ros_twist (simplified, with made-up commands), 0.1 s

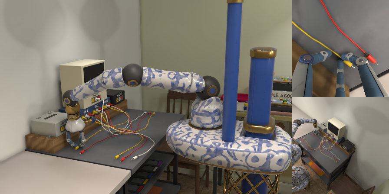R 647 167 16, 4 -17 -98, -21 96 -18, 22, tips 0 -34 147, 10 5 146, -10 6 146. Base. Camera -210 1329 608, 38 -89 -25, -92 -39 -2

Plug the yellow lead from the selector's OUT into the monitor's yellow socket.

twist: {linear: {x: 0.000, y: 0.000, z: 0.000}, angular: {x: 0.00, y: 0.00, z: 0.00}}
gripper: {position: 0.023}
thumb: {thumb_x: 0.000, thumb_y: 0.000, thumb_z: 0.000}
index: {index_x: 0.011, index_y: 0.012, index_z: -0.002}
middle: {middle_x: 0.000, middle_y: 0.000, middle_z: 0.000}
cmd_vel: {linear: {x: 0.000, y: 0.000}, angular: {z: 0.00}}
